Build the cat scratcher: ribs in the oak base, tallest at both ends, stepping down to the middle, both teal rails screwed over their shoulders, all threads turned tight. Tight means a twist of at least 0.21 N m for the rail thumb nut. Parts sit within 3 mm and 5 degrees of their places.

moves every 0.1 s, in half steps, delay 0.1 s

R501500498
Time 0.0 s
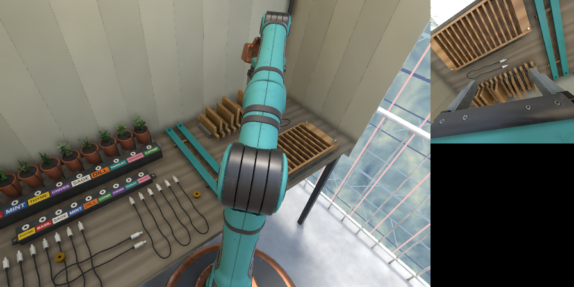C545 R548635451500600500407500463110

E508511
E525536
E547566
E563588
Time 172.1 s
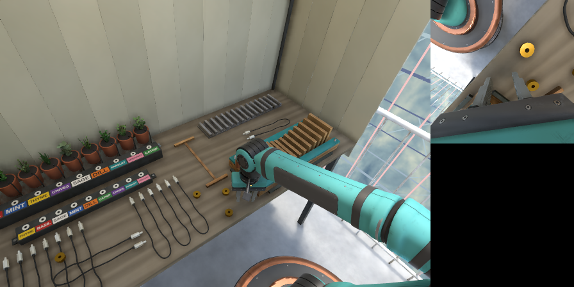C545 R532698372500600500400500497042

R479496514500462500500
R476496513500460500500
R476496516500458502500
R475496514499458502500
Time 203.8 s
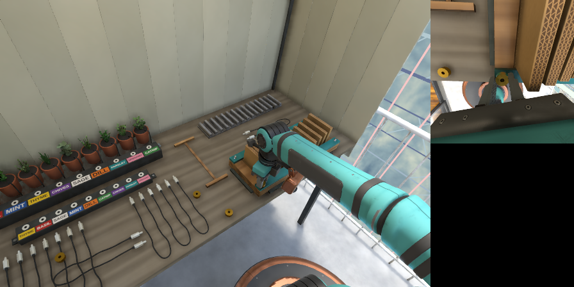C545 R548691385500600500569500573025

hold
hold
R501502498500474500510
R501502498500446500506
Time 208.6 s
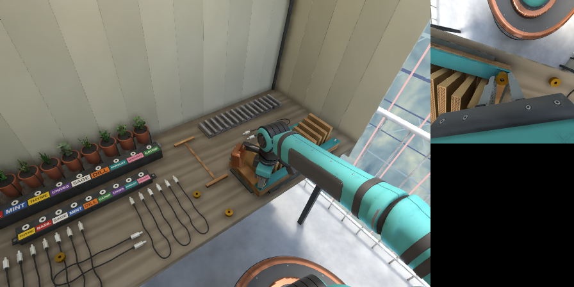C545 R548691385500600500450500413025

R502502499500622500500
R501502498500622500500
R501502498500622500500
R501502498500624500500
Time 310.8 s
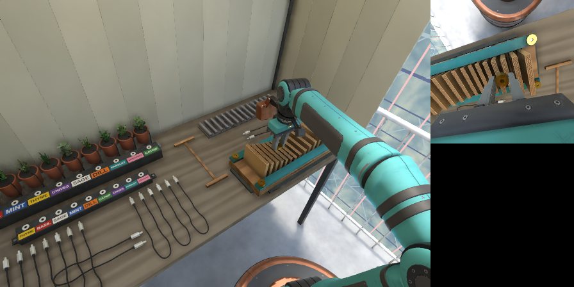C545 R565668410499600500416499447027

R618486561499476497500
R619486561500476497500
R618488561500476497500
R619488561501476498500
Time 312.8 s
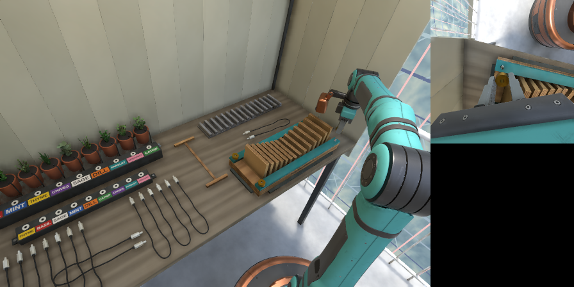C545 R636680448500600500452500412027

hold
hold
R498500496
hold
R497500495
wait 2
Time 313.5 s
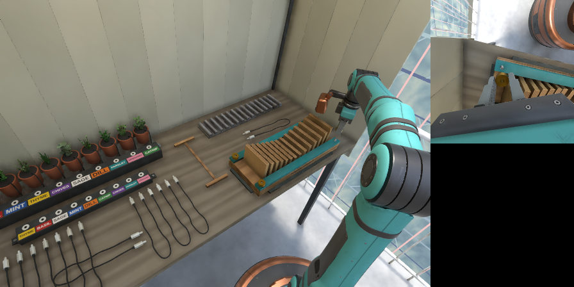C545 R636680448500600500452500412027

hold
R501510497
R504524495
R506536494
R504540495
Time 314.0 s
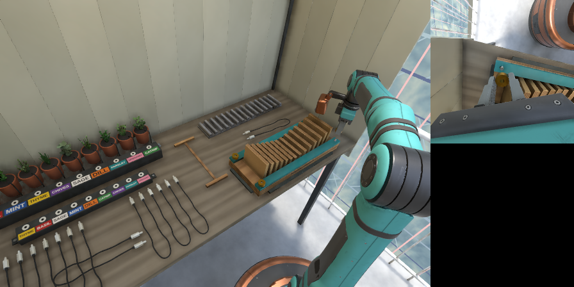C545 R636681447500600500452500412027

R503536496
R501530497
R501522497
R499516498
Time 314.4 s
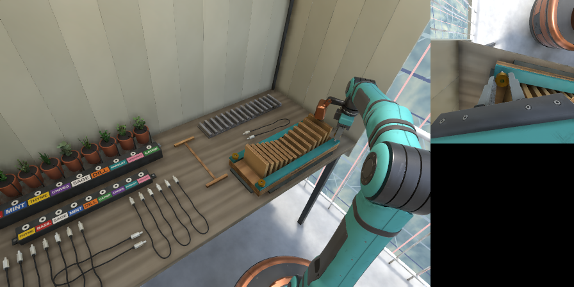C545 R637688447500600500452500412027

R499510498
R499510498
R499508498
R499508498
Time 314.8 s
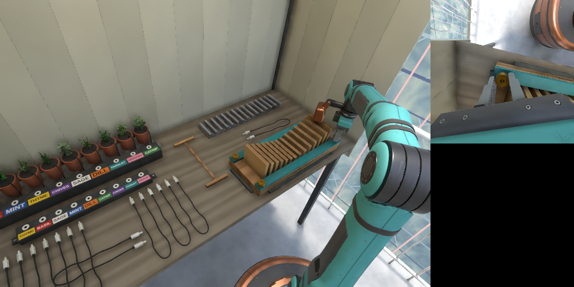C545 R637690447500600500452500412027

hold
hold
R499502498500524500500
R499502498500550500500
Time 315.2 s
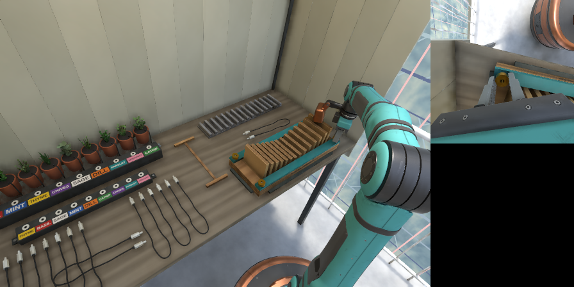C545 R637691447500600500452500412027

R499502498500584500500
R499502498500604500500
R499502499500618500500
R500502497500622500500
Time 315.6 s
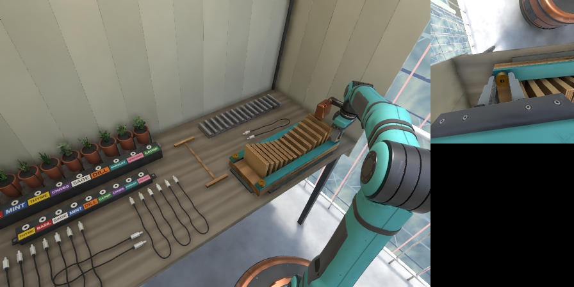C545 R637691447500600500419500441027

R501502498500622500500
R500502498500622500500
R500502498500622500500
R500502498500624500500
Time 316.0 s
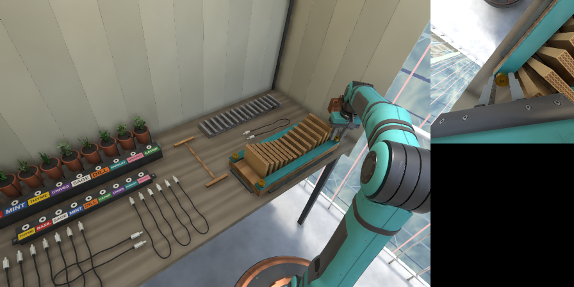C545 R637691447500600500401500513027

R499502498500624500500
R499502498500622500500
R500502497500622500500
R500502497500622500500
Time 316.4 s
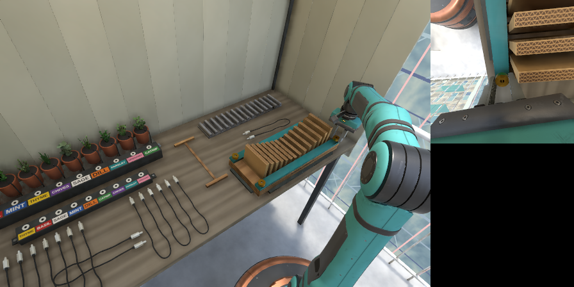C545 R637691447500600500438500579027

R499502497500622500500
R501502498500622500500
R500502498500622500500
R500502498500622500500
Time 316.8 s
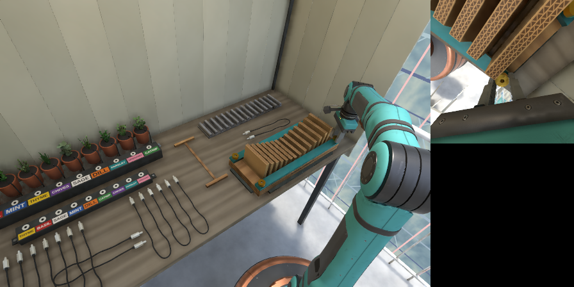C545 R637691447500600500501500600027

R499502498500622500500
R499502498500624500500
R499502498500624500500
R500502497500620500500
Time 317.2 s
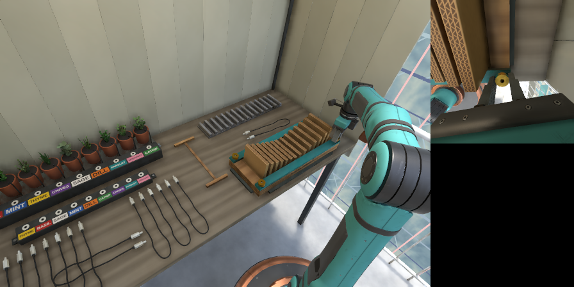C545 R637691447500600500577500564027

R499502497500606500500
R499502497500588500500
R500502498500554500500
R500502498500526500500
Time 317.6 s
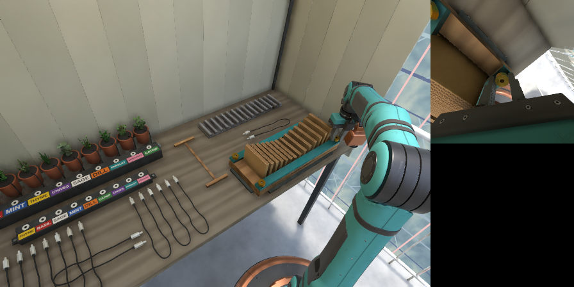C545 R637691447500600500600500501027

hold
hold
hold
R500502498500474500510
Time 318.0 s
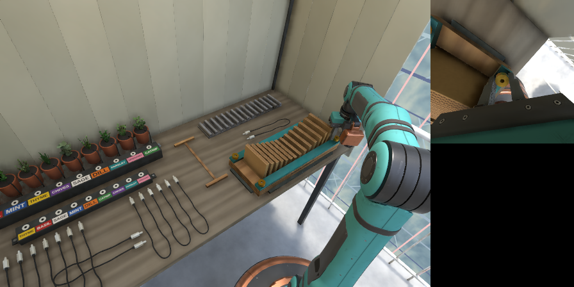C545 R637691447500600500599500489027

R500502498500448500504
R500500498500414500500
R500498498502394500500
R498498500502380500500
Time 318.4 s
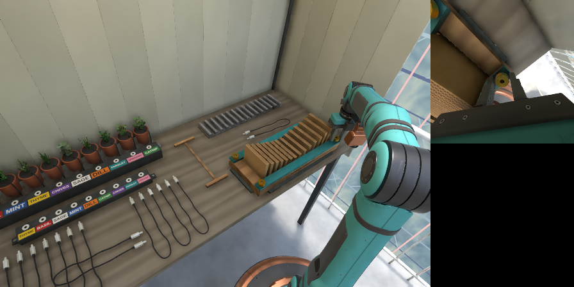C545 R637692447500600500599500516031

R498500499500378500500
R498500499500378500500
R500500497500378500500
R500498497502376499500
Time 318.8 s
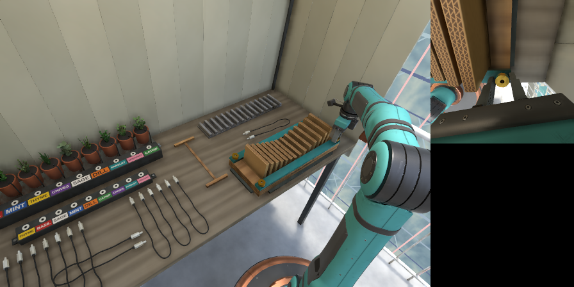C545 R637692447500600500568500573031

R499500498502376499500
R499500498502376499500
R500500498500378500500
R500498498500378500500
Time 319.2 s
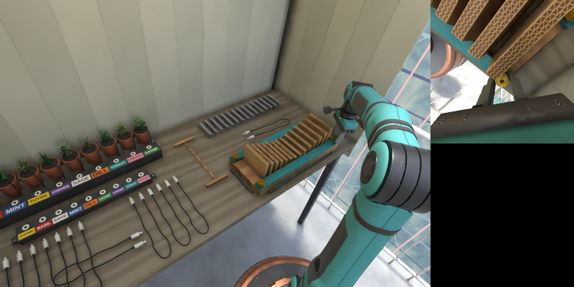C545 R637692447500600500487500599031

R499498497500378500500
R499500497500378500500
R500500497501376498500
R500500497503376500500
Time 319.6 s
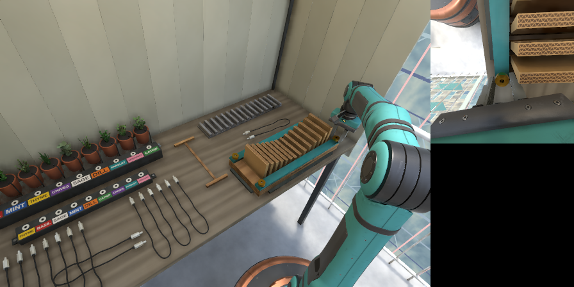C545 R637691447500600500428500570031

R499498498503376501500
R499500498500378500500
R500500498500378500500
R500500498500378500500
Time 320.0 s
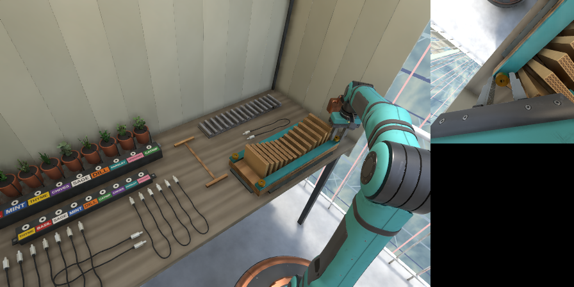C545 R637691447500600500401500490031

R501500498500378500500
R499500497500378500500
R500500497500376500500
R499500498500376500500
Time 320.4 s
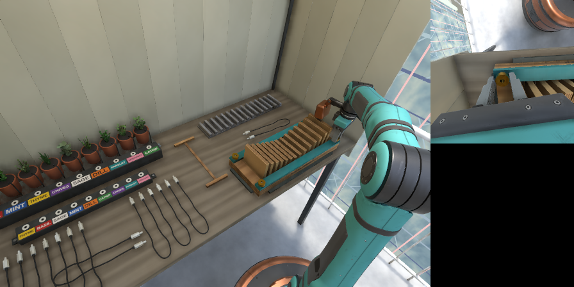C545 R637691447500600500436500423031

R499500498500380500500
R499500498500394500500
R500500498500412500500
R500500498500444500500
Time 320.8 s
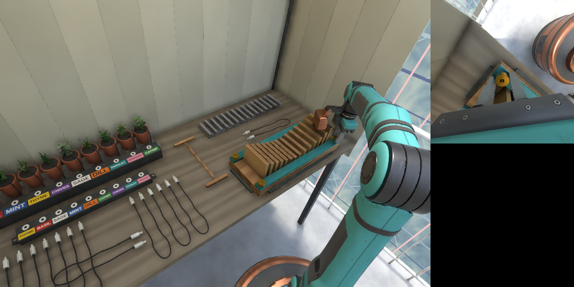C545 R637691447500600501505501400031

hold
hold
hold
R499500498500526500469
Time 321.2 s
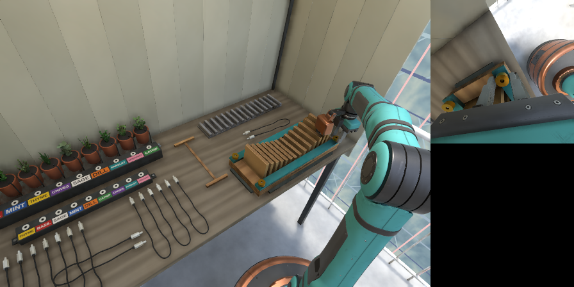C545 R637691447500600500529501404031

R499500498500552500500
R499500498500584500500
R498500498500606500500
R498500498500618500500
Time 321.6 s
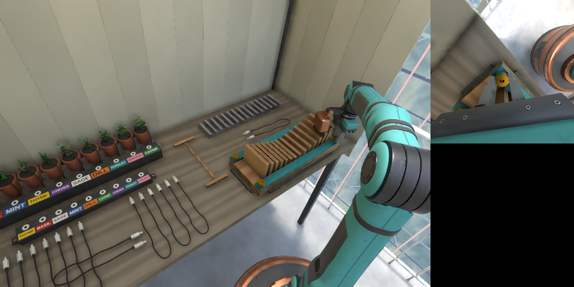C545 R637691447500600500503500400026

R500500498500622500500
R499500498500624500500
R499500498500624500500
R499500499500624500500
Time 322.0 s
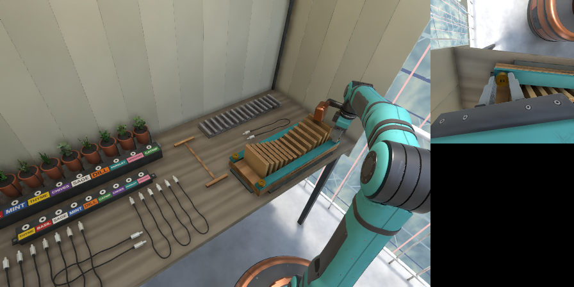C545 R637691447500600500434500425026

R498500499500622500500
R499500497500622500500
R499500498500622500500
R500500498500624500500
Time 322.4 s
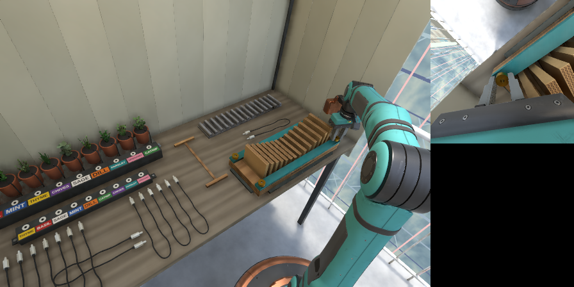C545 R637691447500600500400500493025

R500500498500624500500
R499500498500624500500
R499500498500622500500
R499500498500622500500
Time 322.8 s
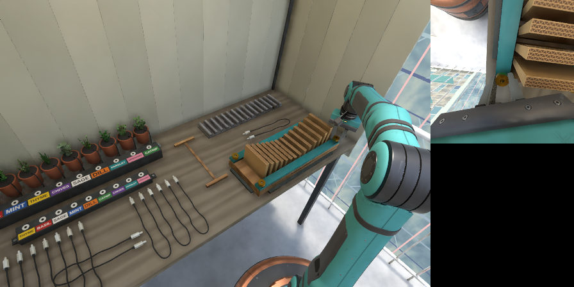C545 R637691447500600500424500565025

R498500499500622500500
R498500499500624500500
R499500498500624500500
R498500498500624500500
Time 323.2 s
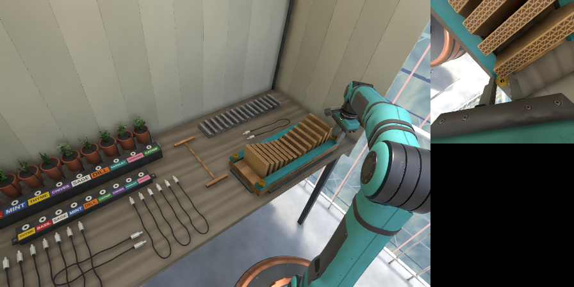C545 R637691447500600500491500600025

R500500498500622500500
R499500498500622500500
R499500498500622500500
R499500498500624500500
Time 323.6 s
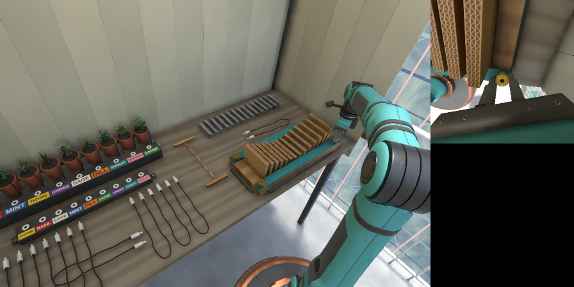C545 R637691447500600500563500578025

R498500499500620500500
R498500499500608500500
R498500499500588500500
R498500500500556500500
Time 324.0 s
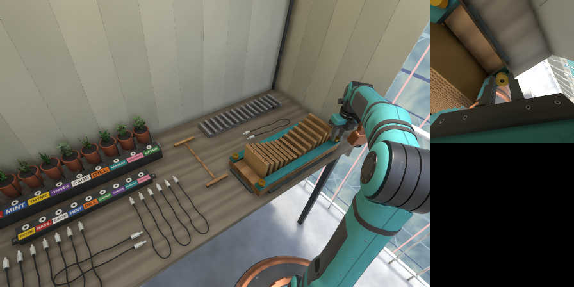C545 R637691447500600500597500522025

hold
hold
hold
R500500498500500500500
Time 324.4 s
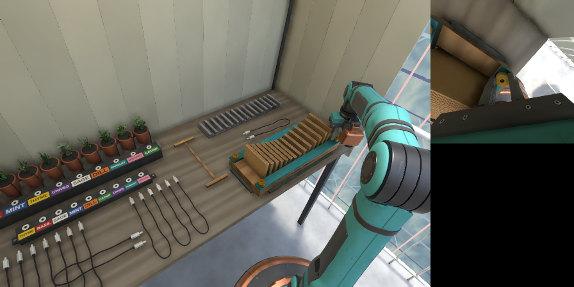C545 R637691447500600500599500489025

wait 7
R500500498500496500510
R500500498500474500506
R500500498500444500500
R500498498500410500500
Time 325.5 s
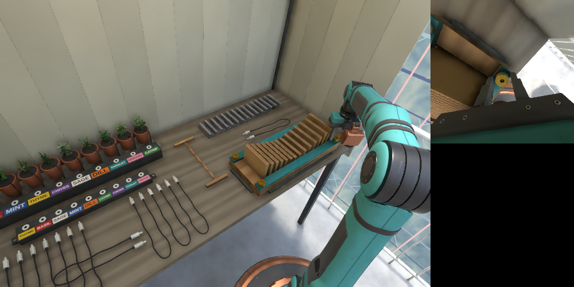C545 R637691447500600500600500494034

R500498498500386500500
R498500498500372500500
R498500499500368500500
R498500499500368500500
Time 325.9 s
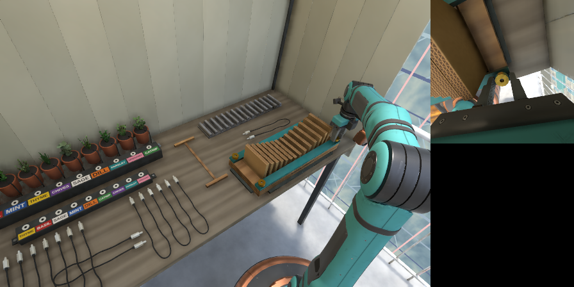C545 R637691447500600500583500555031

R500500497500368500500
R501500497502368499500
R499500498502368499500
R500498498502368500500
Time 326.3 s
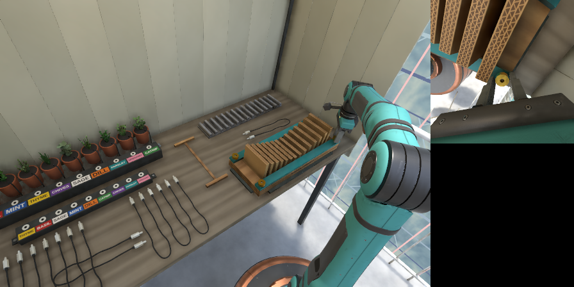C545 R637691447500600500515500599031

R498500498500368500500
R501500498500368500500
R499500497500368500500
R500500497500368500500
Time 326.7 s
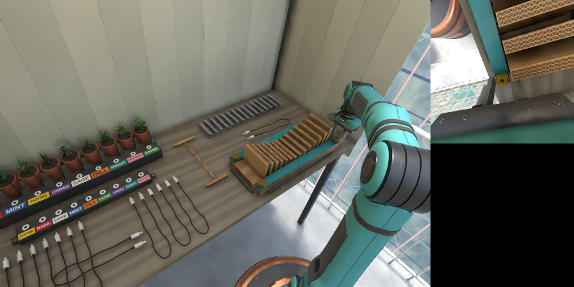C545 R637691447500600500446500584031

R500500497500366500500
R499500498500366500500
R499500498501368502500
R500500498500368502500
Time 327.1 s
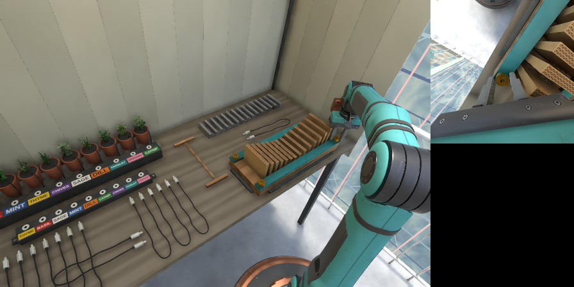C545 R637691447500600500400500506031

R500500498500368500500
R501500498500368500500
R499500497500368500500
R500500497500368500500
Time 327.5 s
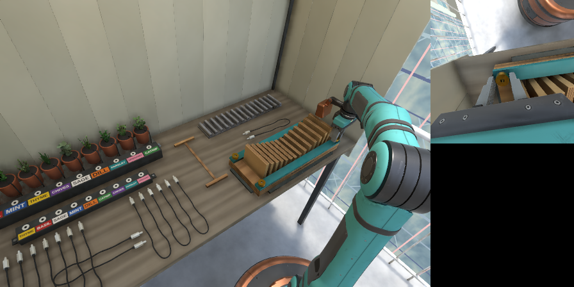C545 R637691447500600500422500438031

R499500498500368500500
R499500498500368500500
R500500498500370500500
R500500498500384500500
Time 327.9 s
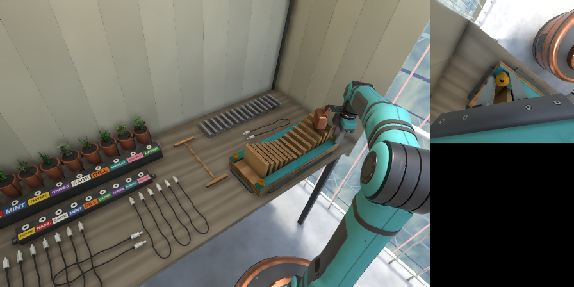C545 R637691447500600500503500400031

R499500498500404500500
R498500499500440500500
hold
hold
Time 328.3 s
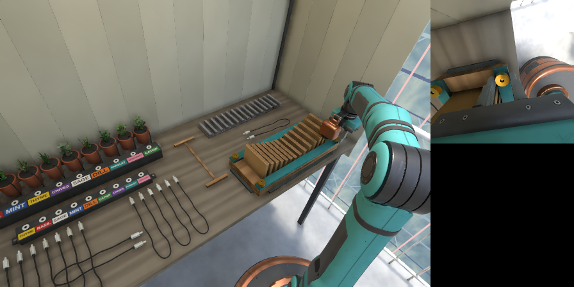C545 R637691447500600501561501421031

R500500497
hold
R500500497500504500469
R500500497500526500500
R498500499500554500500
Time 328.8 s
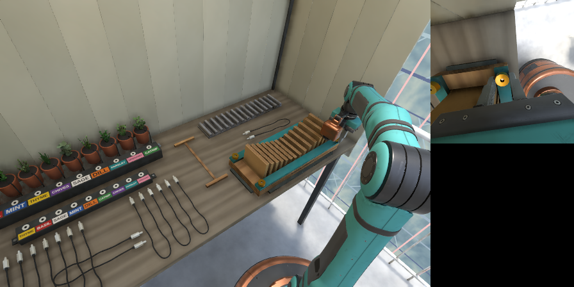C545 R637691447500600501563500422026

R498500499500590500500
R498500499500614500500
R499500497500628500500
R500500498500626500500
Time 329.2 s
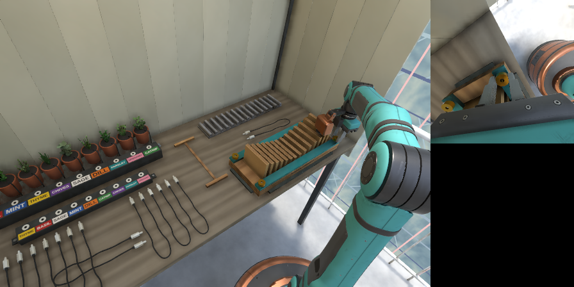C545 R637691447500600500520500402025

R500500498500602500500
R500500498500572500500
R499500498500550500500
R499500498501544502500
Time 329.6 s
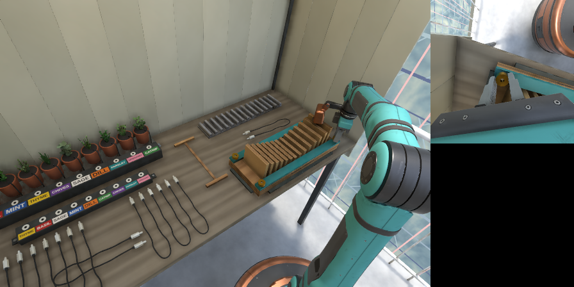C545 R637691447500600500456500410025

R499500498501542502500
R499500498500546500500
R499500498500570500500
R499500499500602500500
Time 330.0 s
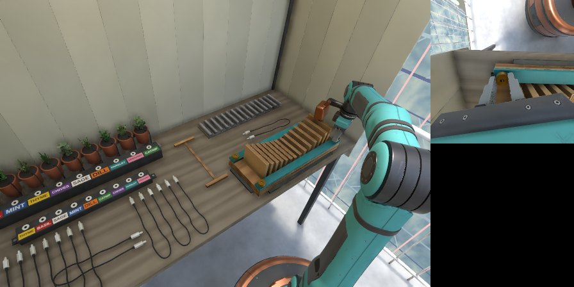C545 R637691447500600500433500426025

R498500499500624500500
R498500499500632500500
R501500498500632500500
R500500498500632500500
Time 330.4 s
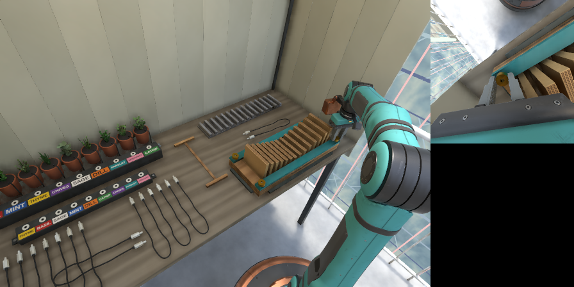C545 R637691447500600500403500476025

R500500498500632500500
R499500498500630500500
R499500498500604500500
R499500498500574500500
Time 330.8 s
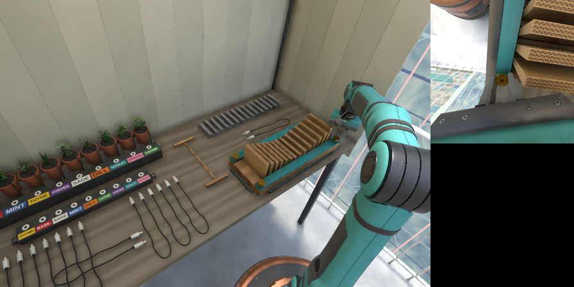C545 R637691447500600500423500564025

R498500499500552500500
R498500499500544500500
R498500499500544500500
R501500498500544500500
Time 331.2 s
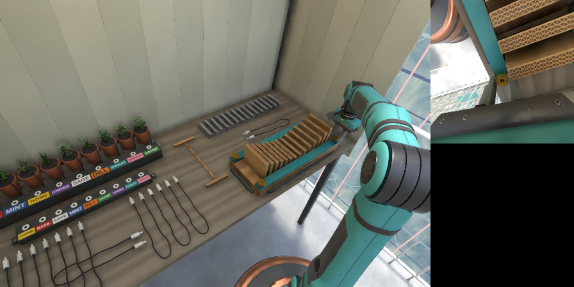C545 R637691447500600500455500589025

R501500498500568500500
R501500498500598500500
R500500498500622500500
R500500498500630500500
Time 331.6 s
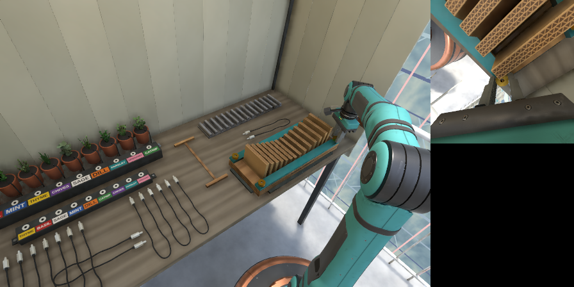C545 R637691447500600500495500600025

R500500498500632500500
R499500498500632500500
R499500498500632500500
R499500499500632500500
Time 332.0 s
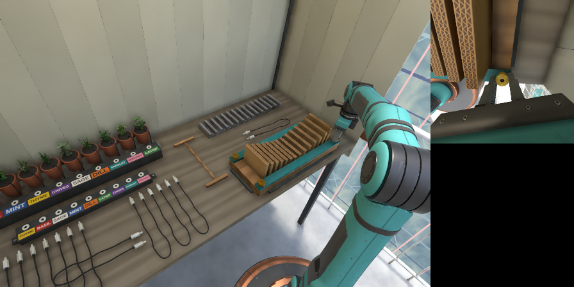C545 R637691447500600500570500572025

R498500499500620500500
R501500498500602500500
R500500498500566500500
R500500498500532500500
